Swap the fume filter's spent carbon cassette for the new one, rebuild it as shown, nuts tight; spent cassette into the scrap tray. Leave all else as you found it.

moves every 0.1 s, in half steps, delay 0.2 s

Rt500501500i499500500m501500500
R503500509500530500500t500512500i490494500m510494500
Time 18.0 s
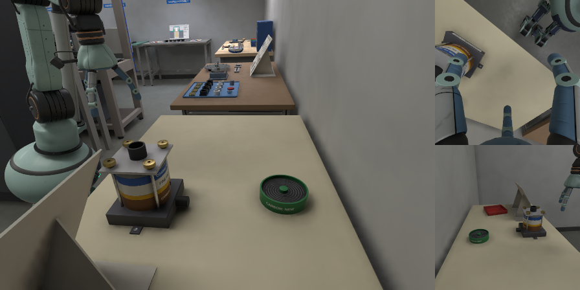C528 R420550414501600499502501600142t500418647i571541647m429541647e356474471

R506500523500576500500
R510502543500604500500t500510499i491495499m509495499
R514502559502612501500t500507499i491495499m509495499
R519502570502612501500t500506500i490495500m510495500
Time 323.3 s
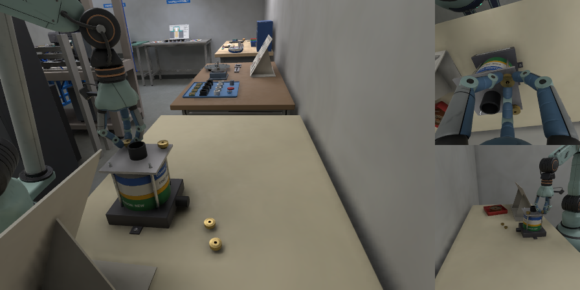C528 R440567384500600500587500548019t500483645i515509646m485509645e366474352

R501502498498618499500
R500502500500618500500
R500500500502616501500
R500500500500616500500i472486481
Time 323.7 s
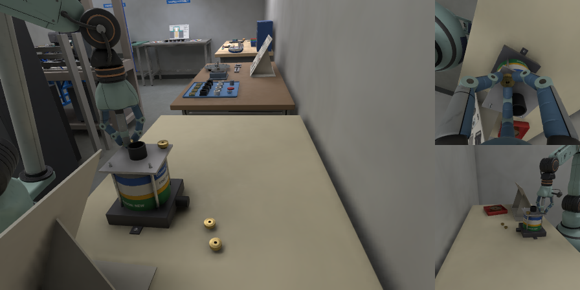C528 R440567384500600500593500463019t500483645i515508646m485509645e366474352

R500500500498620499500
R500500500498618499500
R501500498500618500500
R501500498500618500500
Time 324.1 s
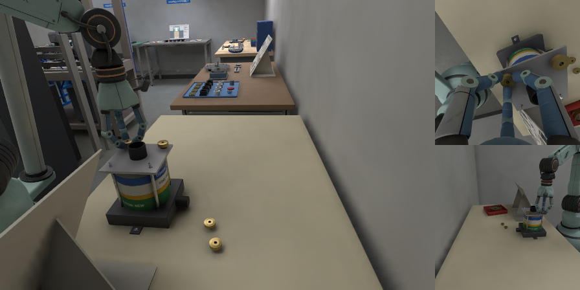C528 R440567384500600500531500405019t500483645i515509646m485509645e366474352

R500500500500618500500
R498500499498616499500
R498502499500610500500
R500502500500570500500
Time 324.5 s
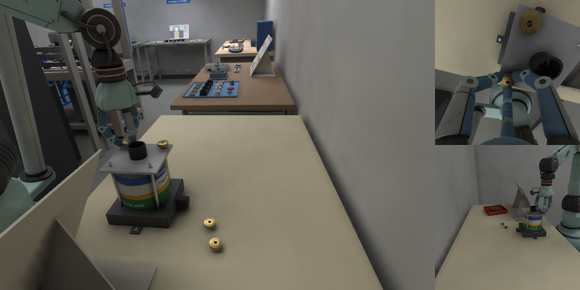C528 R440567384500600500447500415019t500483646i515508646m485509645e366474352

R500500500500524500500
hold
Rt500515492i479489487m518488488
Rt500514493i481490489m517489490
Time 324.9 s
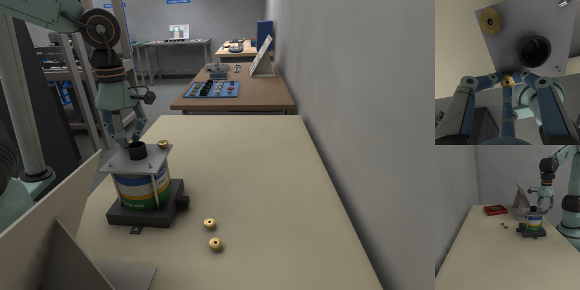C528 R440567384500600500423500436019t500483646i515509646m485508645e366474352

hold
hold
R500494500t500508497i490495495m509494496
R499488502500492500500t500500499i499500500m501500500
R499486502500452500500t500498500i502501500m498501500
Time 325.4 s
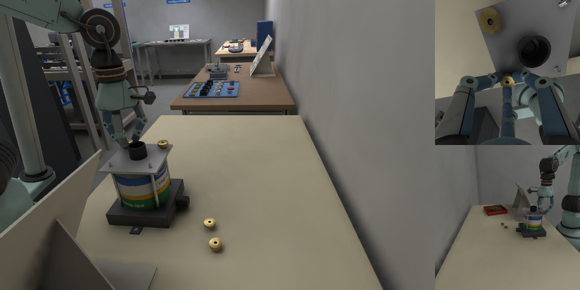C528 R440566384500600500423500436020t500482646i515509646m484509646e366474352

R499486502500406500500t500497499i502501499m498501499
R500492500502384501500t500498500
R500498500502380501500i502501500
R500500500500380500500t500498501i502501501m498501501
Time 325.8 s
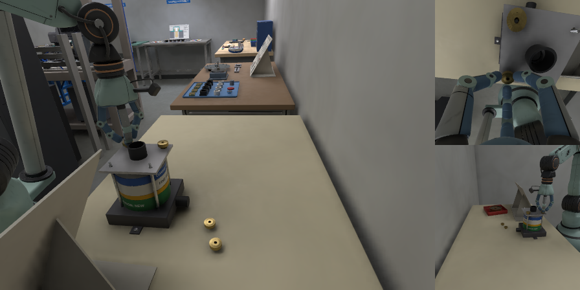C528 R440564385500600500471500404025t500479645i517510646m482510645e365474351

R500500500500378500500i502501501m498502501
R500500500500380500500
R500500500502380501500
R500500500502378501500t500499500i501500500
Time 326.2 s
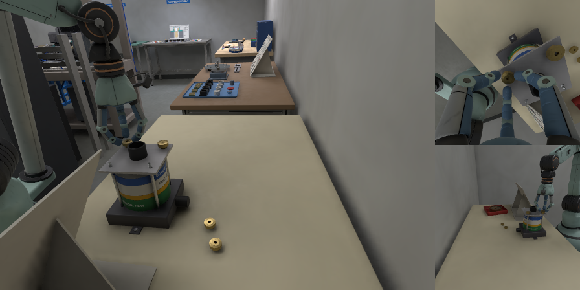C528 R440564385500600500556500417029t500477646i519511647m480511646e365474351

R500500500500380500500
R500500500500382500500
R500500500500382500500
R500500500500380500500
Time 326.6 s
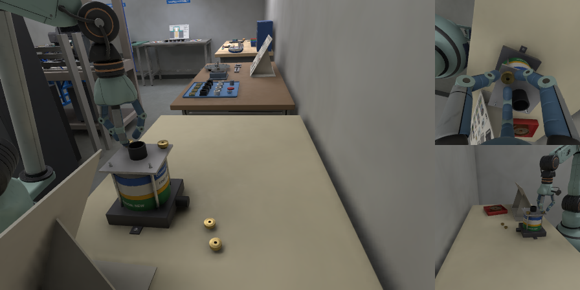C528 R440564385500600500600500493030t500477646i520511647m480512646e365474351

R500502500502378501500
R500508500502380501500
R500514500500380500500
R500510500500380500500
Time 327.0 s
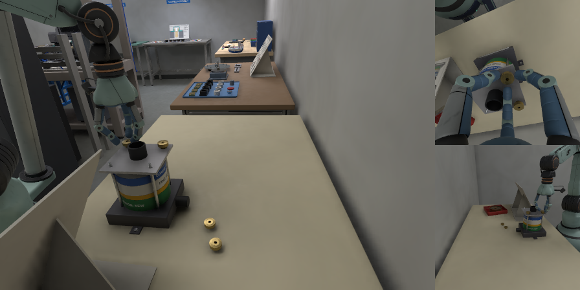C528 R440565385500600500568500573030t500477646i520511647m480512646e365474352

R500504500500380500500
R500500500500380500500
R500500500500380500500
R500500500500380500500
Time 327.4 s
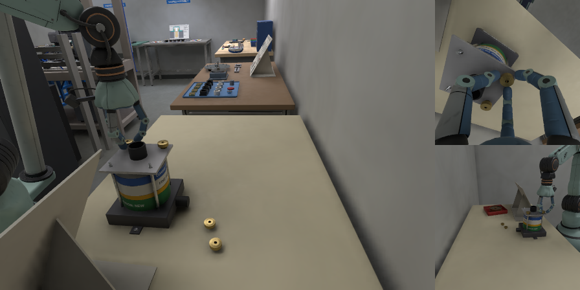C528 R440566385500600500485500599030t500477646i520511647m480512646e366474352

R500500500500382500500
R500500500500380500500
R500500500502380501500
R500500500502382501500
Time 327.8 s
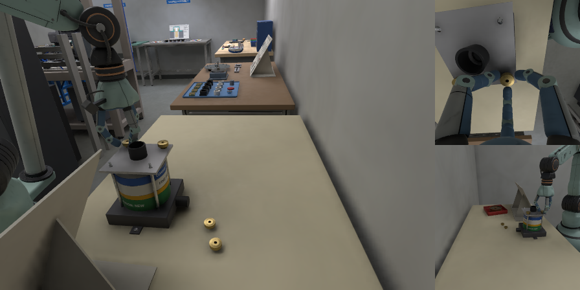C528 R440566385500600500413500549030t500477646i520511647m480512646e366474352

R501500498500390500500t500504500i496498500m503498500
R499502497500430500500
R499504497t500504500i496498500m504498500
R500504500t500504500i497498500m504498500
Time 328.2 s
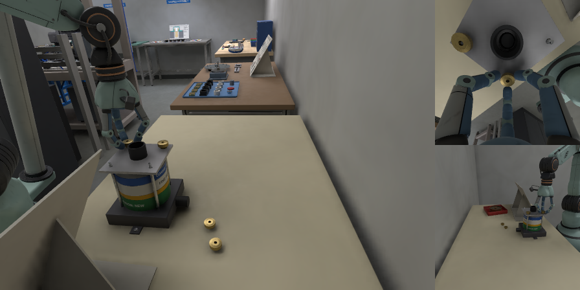C528 R440566384500600500403500478025t500479646i518510647m482510646e366474352

R500502500500500500500t500504498i494496497m505497497
Rt500513494i483490490m516491491
Rt500520489i474485482m525486483
R500500500500502500500t500515492i481489488m519489488
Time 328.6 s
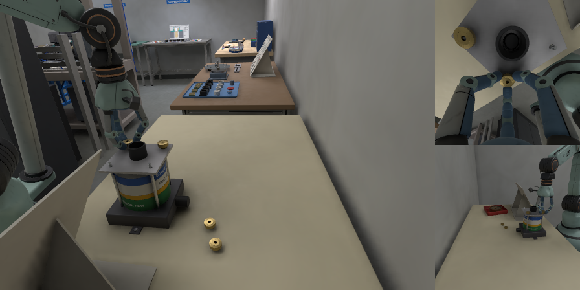C528 R440567384500600500403500476021t500481646i515509646m484509646e366474352

R500500500500512500500i482489489m518490489
R500500500500528500500t500514493
R500500500500564500500
R500500500498600499500
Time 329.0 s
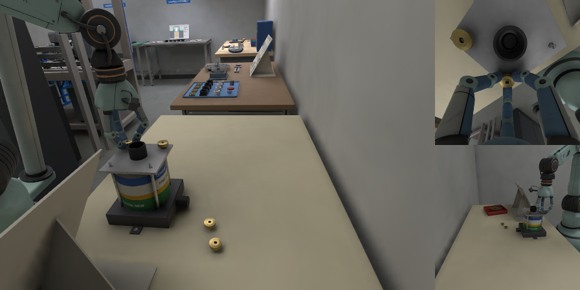C528 R440567384500600500401500486019t500482646i515508646m485509645e366474352

R500500500498614499500t500515493i480490488m518488489
R500500500500618500500t500518491i477488485m521486486
R501500498500618500500t500520489i475487483m523485484
R501500498498618499500t500521489i474486482m525484483
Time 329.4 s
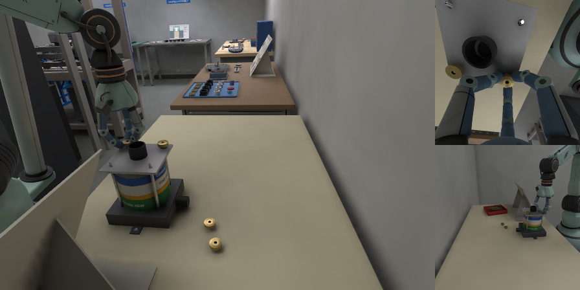C528 R440567384500600500421500561019t500482646i515508646m485509645e366474352

R500500500498618499500t500520489
R500498500500620500500
R501500498500618500500
R501500498500618500500
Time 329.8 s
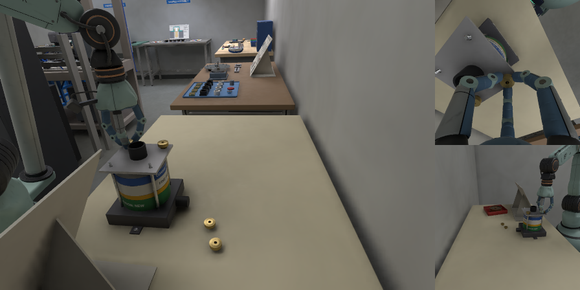C528 R440567384500600500497500600019t500483645i515509646m485509645e366474352

R500498500500618500500
R501500498500616500500
R501500498500618500500
R500498500500618500500
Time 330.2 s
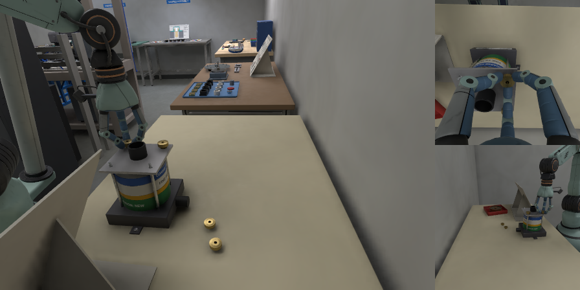C528 R440567384500600500575500566019t500483645i515508646m485509645e366474352

R500500500497616501500
R499500497497618501500
R500500500500620500500i472488481m522481482
R500500500503618499500t500518490i474489484m520484485
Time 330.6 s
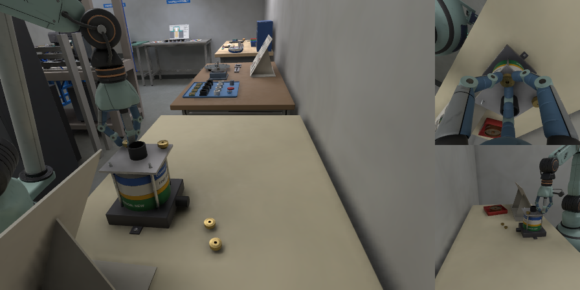C528 R440567384500600499599500484019t500482645i516508646m486510645e366474352

R498500499501620498500t500520489i473487482m523483483
R498500499500618500500m524484482
R500500500500618500500
R500500500500618500500
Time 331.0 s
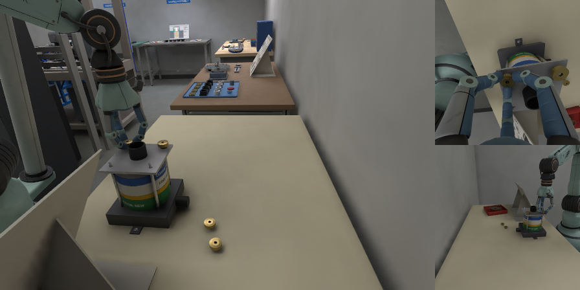C528 R440567384500600500551500414019t500482645i515509646m485509645e366474352

R500500500498618499500
R500500500498618499500
R500500500500618500500
R500500500500610500500t500518491i474490484m521484485
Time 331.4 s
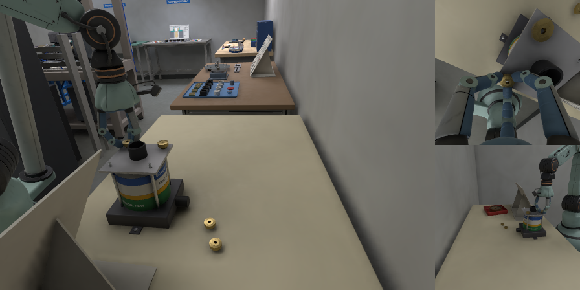C528 R440567384500600500466500406019t500482645i515507646m486510645e366474352

R500500500502570501500t500517491i476490485m519484486
R500500500502526501500t500518490i475489484m521484485
Rt500517491i477489485m520485486
Rt500514493i481491489m516488489
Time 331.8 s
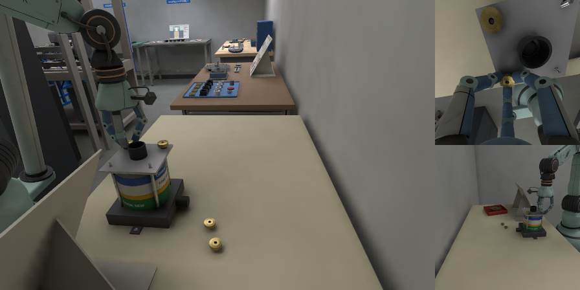C528 R440567384500600500423500436019t500482645i515509646m485508645e366474352

R500498500t500511495i485493492m513491492
R499492502t500504499i495497498m505497498
R499488502500492500500t500499500i501500500m499500500
R499484502500450500500t500497500i502501500m498501500
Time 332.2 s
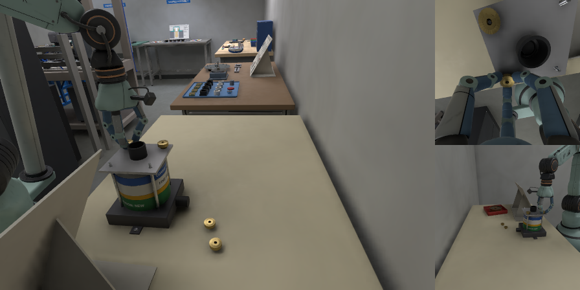C528 R440567384500600500423500436020t500481646i515509646m484509646e366474352

R499484502500404500500t500498499i501501499
R500492500500384500500
R500498500500380500500t500499500i502501500m498501500
R500500500502380501500t500499501i503501501m498502501
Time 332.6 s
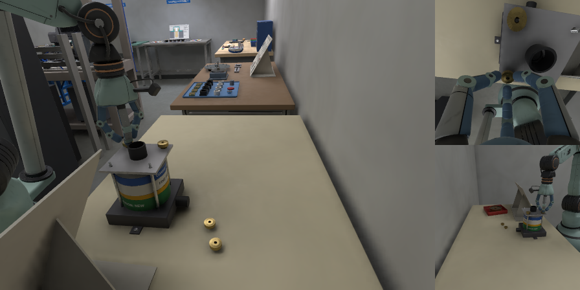C528 R440564385500600500471500404025t500479645i517510646m482510646e365474351

R500502500502380501500t500498501
R500502500500382500500
R500500500500382500500i501501500m499501500
R500500500502378501500
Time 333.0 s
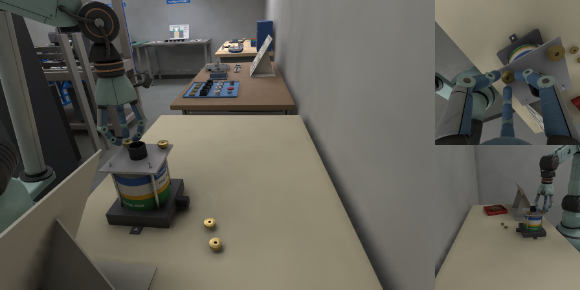C528 R440564385500600500556500417029t500477646i519511647m481511647e365474351

R500500500502380501500m499500500
R500500500500380500500
R500500500500382500500
R500500500502380501500
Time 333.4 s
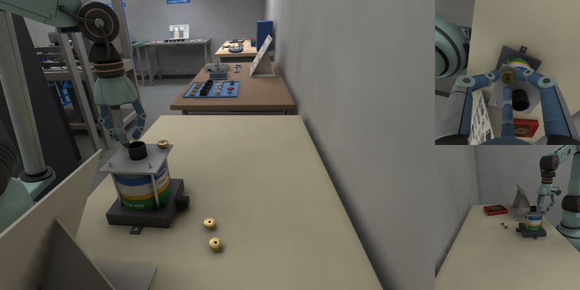C528 R440564385500600500600500493030t500477646i520512646m480512646e365474351

R500502500502378501500
R500508500500382500500
R500514500500380500500
R500512500500380500500
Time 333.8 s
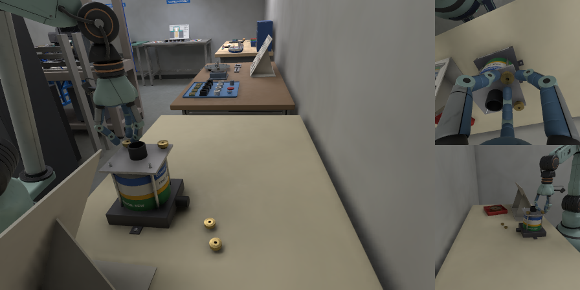C528 R440565385500600500568500574030t500477646i520512646m480511646e365474352

R500504500500380500500
R500500500500378500500
R500500500500380500500
R500500500500380500500
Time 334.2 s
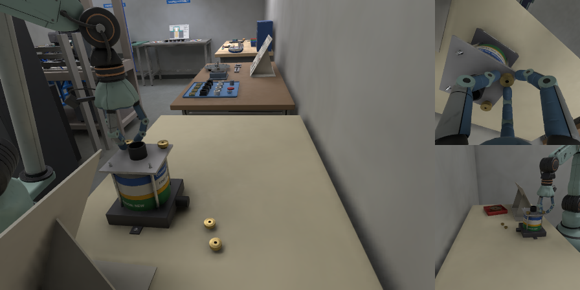C528 R440566385500600500485500599030t500477646i520512646m480511646e366474352

R500500500502380501500
R500500500502382501500
R500500500500380500500
R500500500500378500500
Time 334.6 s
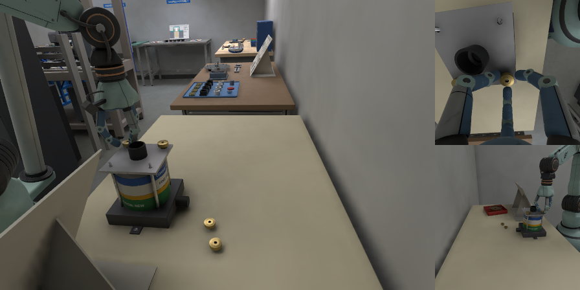C528 R440566385500600500414500550030t500477646i520512646m480511646e366474352

R500500500500388500500t500505500i496497500m504498500
R501502498500432500500
R501504498500474500500t500505500m504498500
Rt500506497i492495496m508495496
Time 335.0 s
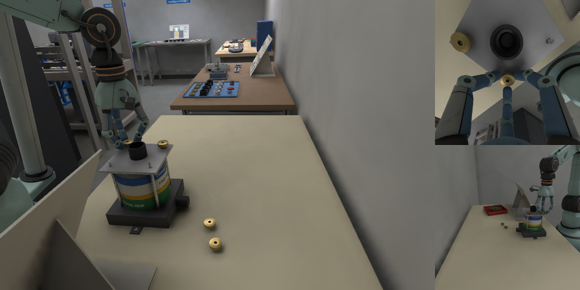C528 R440566384500600500402500478025t500480647i518510647m482510647e366474352

Rt500519490i476486485m524486485
Rt500529481i465480471m535480471
Rt500529481i466480471m535481471
hold
